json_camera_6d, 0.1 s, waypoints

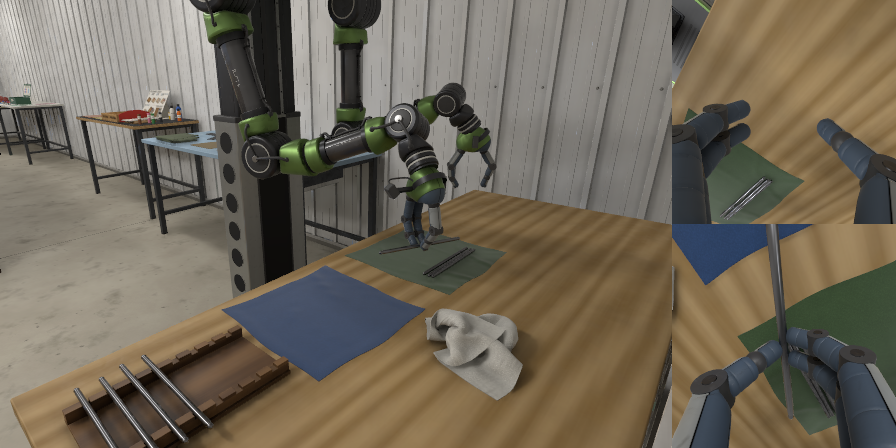R 175 36 861, 1 94 33, -42 -30 86, 3, tips 0 -10 145, 12 10 146, -12 10 146. L 379 -120 1197, 1 94 34, 99 4 -14, 60, tips 0 39 146, 12 -38 147, -12 -38 147. Base. Camera 1279, -1 -94 -34
{"right": {"position": [0.175, 0.036, 0.861], "rotation": [-0.906, 0.147, -0.396, -0.423, -0.300, 0.855], "gripper": 0.003, "thumb": [0.000, -0.010, 0.145], "index": [0.012, 0.010, 0.146], "middle": [-0.012, 0.010, 0.146]}, "left": {"position": [0.379, -0.120, 1.197], "rotation": [0.147, -0.335, 0.931, 0.989, 0.036, -0.143], "gripper": 0.060, "thumb": [0.000, 0.039, 0.146], "index": [0.012, -0.038, 0.147], "middle": [-0.012, -0.038, 0.147]}, "base": [0.000, 0.000, 0.000]}

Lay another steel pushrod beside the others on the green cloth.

{"right": {"position": [0.201, 0.031, 0.897], "rotation": [-0.843, 0.193, -0.502, -0.538, -0.279, 0.796], "gripper": 0.000, "thumb": [0.000, 0.000, 0.141], "index": [0.012, 0.001, 0.142], "middle": [-0.012, 0.002, 0.143]}, "left": {"position": [0.378, -0.120, 1.196], "rotation": [0.144, -0.332, 0.932, 0.990, 0.038, -0.139], "gripper": 0.060, "thumb": [0.000, 0.039, 0.146], "index": [0.012, -0.038, 0.147], "middle": [-0.012, -0.038, 0.147]}, "base": [0.000, 0.001, 0.000]}
